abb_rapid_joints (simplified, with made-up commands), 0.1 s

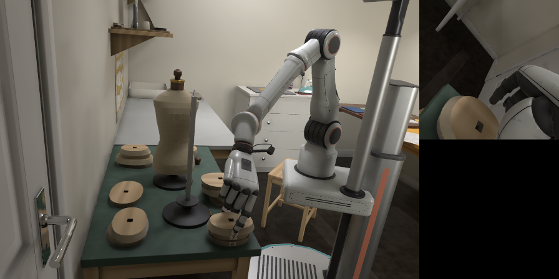R joints -46 11 125 56 34 -134, 353 442 85, 27 9 -96, -37 93 -2, 72, tips 21 3 177, 21 130 178, 9 63 92, -14 60 81, -32 59 73. Torso joints 445. Base. Camera 289 1287 608, 17 -93 -32, -98 -21 8
MoveAbsJ [-46.0,11.4,125.0,55.7,34.0,-133.8], v10, fine, tool0;
g_MoveTo 72.0;
Set_thumb [21.4,3.0,176.8];
Set_index [21.5,129.5,178.1];
Set_middle [9.2,63.0,92.1];
Set_ring [-14.2,59.9,80.9];
Set_little [-31.7,58.7,73.3];
Set_torso [445.2];
Set_base [0.0,0.0,0.0];

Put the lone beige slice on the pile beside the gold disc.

MoveAbsJ [-44.9,7.5,121.9,44.3,37.8,-120.7], v500, fine, tool0;
g_MoveTo 90.8;
Set_thumb [21.4,-12.0,175.8];
Set_index [21.5,144.5,177.1];
Set_middle [9.2,63.0,101.1];
Set_ring [-14.2,57.8,86.9];
Set_little [-29.7,54.7,79.3];
